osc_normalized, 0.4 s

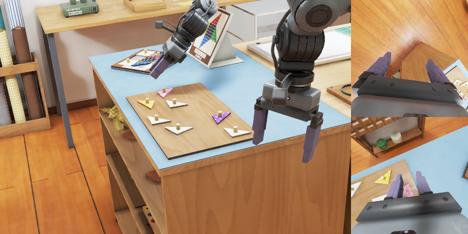R 425 -321 81, 68 -16 -72, -23 -97 0, 36. L 387 455 179, 13 -2 -99, 55 -83 9, 94. Base. Camera 815 1188 653, -26 -86 -43, -95 32 -7

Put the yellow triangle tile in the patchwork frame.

[0.148, 0.471, -0.003, -0.020, -0.056, -0.095, 0.22, 0.000, 0.000, 0.000, 0.000, 0.000, 0.000, -1.00, 0.000, 0.000, 0.000]
